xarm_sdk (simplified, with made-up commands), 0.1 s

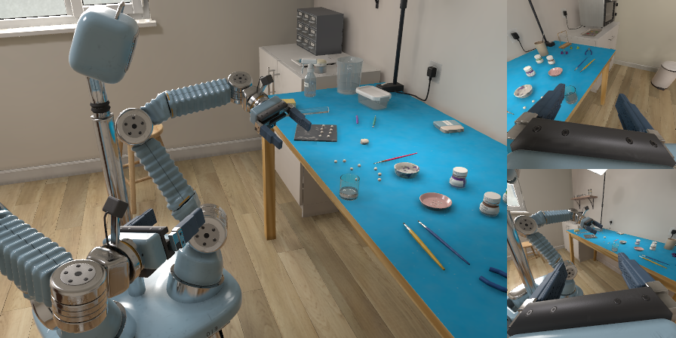R 361 -57 209, -43 90 -7, 87 44 22, 94. L 185 416 178, 93 4 -38, -5 -98 -22, 94. Camera 960 -365 634, -69 57 -45, 65 76 -3
right.set_servo_cartesian([361.4, -56.7, 208.7, 107.4, -76.7, -171.2])
right.set_gripper_position(850)
left.set_servo_cartesian([184.8, 416.1, 177.5, -150.2, -64.2, -30.2])
left.set_gripper_position(850)

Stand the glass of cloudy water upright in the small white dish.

right.set_servo_cartesian([361.6, -56.6, 208.7, 107.5, -76.7, -171.2])
left.set_servo_cartesian([202.4, 438.7, 163.8, -164.5, -59.0, -14.1])
